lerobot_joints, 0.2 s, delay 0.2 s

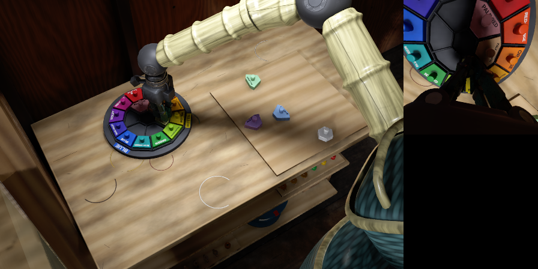R joints 122 11 36 84 -45 -55 25, 844 -48 54, 0 0 -100, 30 -96 0, 9. Torso joints 447. Base. Camera 37 392 1188, 47 -34 -81, -63 -78 -4
{"j1.pos": 121.8, "j2.pos": 11.3, "j3.pos": 35.8, "j4.pos": 84.0, "j5.pos": -45.2, "j6.pos": -55.2, "j7.pos": 25.0, "grip.pos": 8, "t1.pos": 447.0, "forward.pos": 0.0, "left.pos": 0.0, "turn_left.pos": 0.0}

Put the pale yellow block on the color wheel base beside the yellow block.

{"j1.pos": 121.8, "j2.pos": 11.2, "j3.pos": 35.8, "j4.pos": 83.9, "j5.pos": -45.2, "j6.pos": -55.2, "j7.pos": 25.0, "grip.pos": 19, "t1.pos": 446.9, "forward.pos": -0.1, "left.pos": 0.0, "turn_left.pos": 0.0}
